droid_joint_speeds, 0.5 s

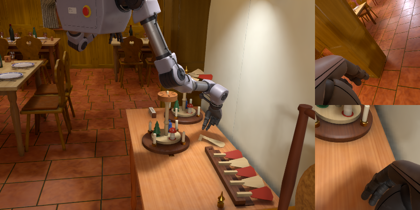R joints 4 23 70 41 -65 -16, 385 -397 892, -40 19 -90, 91 16 -37, 36, tips 15 20 124, 23 72 126, 5 71 125, -11 40 66, -27 38 59. L joints 29 27 96 27 -88 3, 593 425 1247, 0 0 -100, -100 0 0, 96, tips 15 12 123, 26 -105 124, 5 -106 125, -16 -106 122, -40 -102 103. Torso joints 797. Base. Camera -899 -952 1526, 78 52 -35, 57 -82 3

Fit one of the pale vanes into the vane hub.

[0.04, -0.03, -0.14, 0.00, 0.06, -0.08, 0.65, 0.000, 0.008, 0.000, -0.001, 0.001, -0.001, 0.000, -0.004, 0.000, 0.000, 0.000, 0.002, 0.000, 0.000, 0.000, 0.00, 0.00, 0.00, 0.00, 0.00, 0.00, 0.00, 0.000, 0.000, 0.000, 0.000, 0.000, 0.000, 0.000, 0.000, 0.000, 0.000, 0.000, 0.000, 0.000, 0.000, 0.000, 0.000, 0.000, 0.000, 0.000]
